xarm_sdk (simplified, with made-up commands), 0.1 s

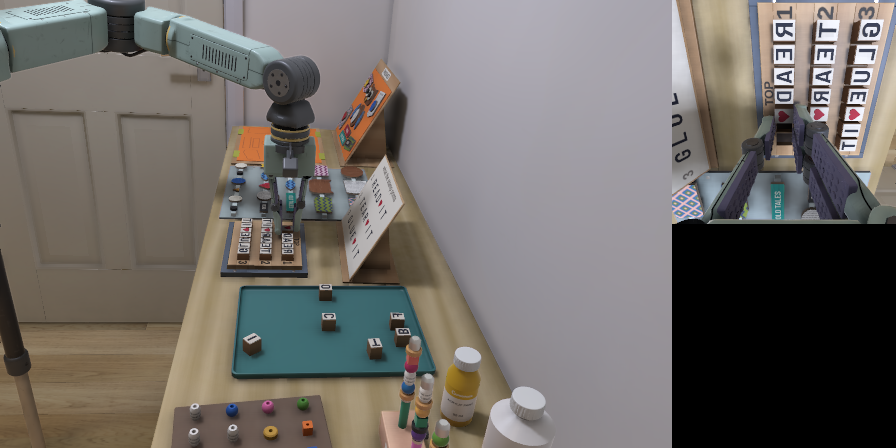R 616 300 44, 0 0 -100, -93 -37 0, 18. Base. Camera 942 -554 493, -24 86 -44, 95 30 6
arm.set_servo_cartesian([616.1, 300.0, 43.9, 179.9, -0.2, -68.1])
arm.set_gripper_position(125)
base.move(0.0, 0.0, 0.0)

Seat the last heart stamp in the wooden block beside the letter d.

arm.set_servo_cartesian([616.1, 300.0, 42.0, 179.9, -0.1, -68.0])
arm.set_gripper_position(232)
